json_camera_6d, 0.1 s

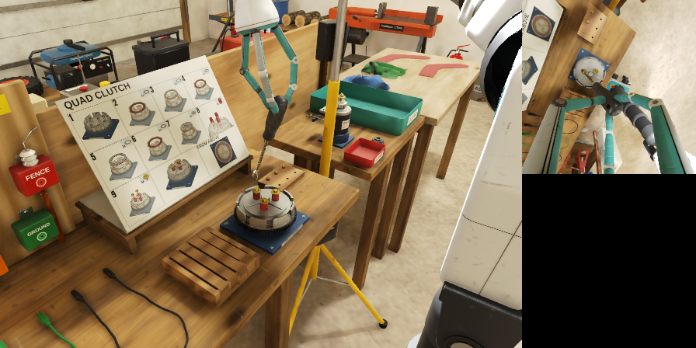R 29 -139 744, 23 89 38, 75 8 -65, 21, tips 0 -14 197, 16 9 199, -17 10 199. Base. Camera 591, 0 -84 -54
{"arm": {"position": [0.029, -0.139, 0.744], "rotation": [0.613, -0.443, 0.655, 0.755, 0.083, -0.651], "gripper": 0.021, "thumb": [0.000, -0.014, 0.197], "index": [0.016, 0.009, 0.199], "middle": [-0.017, 0.010, 0.199]}, "base": [0.000, 0.000, 0.000]}

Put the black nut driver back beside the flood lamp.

{"arm": {"position": [0.050, -0.126, 0.778], "rotation": [0.573, -0.454, 0.683, 0.817, 0.247, -0.521], "gripper": 0.032, "thumb": [0.000, 0.011, 0.187], "index": [-0.026, -0.011, 0.176], "middle": [0.025, -0.011, 0.177]}, "base": [0.000, 0.000, 0.000]}
